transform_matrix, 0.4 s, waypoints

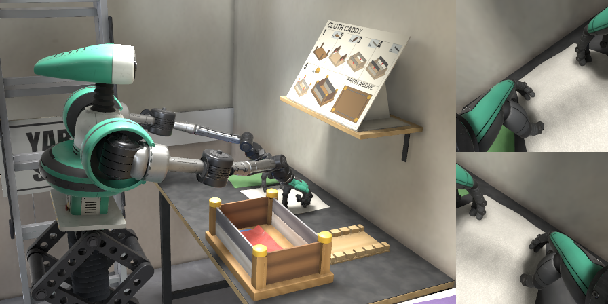R 716 -2 815, 2 11 -99, 100 -2 2, 58, tips 15 10 125, 24 83 126, 6 84 125, -10 40 66, -22 39 60. L 716 165 815, 1 -11 -99, -100 1 -1, 58, tips 15 -11 124, 24 -83 125, 6 -83 125, -10 -40 66, -22 -39 59. Base. Camera -215 -1569 1660, 37 87 -34, 92 -38 2
right matrix: 0.015 1.000 0.022 0.716 0.994 -0.018 0.112 -0.002 0.113 0.020 -0.993 0.815; gripper: 0.058; thumb: 0.015 0.010 0.125; index: 0.024 0.083 0.126; middle: 0.006 0.084 0.125; ring: -0.010 0.040 0.066; little: -0.022 0.039 0.060
left matrix: -0.016 -1.000 0.012 0.716 -0.994 0.014 -0.108 0.165 0.108 -0.014 -0.994 0.815; gripper: 0.058; thumb: 0.015 -0.011 0.124; index: 0.024 -0.083 0.125; middle: 0.006 -0.083 0.125; ring: -0.010 -0.040 0.066; little: -0.022 -0.039 0.059
base: 0.000 0.000 0.000

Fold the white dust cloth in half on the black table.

right matrix: 0.016 1.000 0.014 0.717 0.994 -0.017 0.112 -0.002 0.113 0.012 -0.994 0.811; gripper: 0.041; thumb: 0.016 0.015 0.124; index: 0.024 0.078 0.126; middle: 0.006 0.078 0.125; ring: -0.010 0.040 0.065; little: -0.021 0.039 0.060
left matrix: -0.017 -1.000 0.009 0.716 -0.994 0.016 -0.109 0.164 0.108 -0.011 -0.994 0.810; gripper: 0.041; thumb: 0.015 -0.016 0.124; index: 0.024 -0.078 0.125; middle: 0.006 -0.079 0.125; little: -0.021 -0.039 0.058
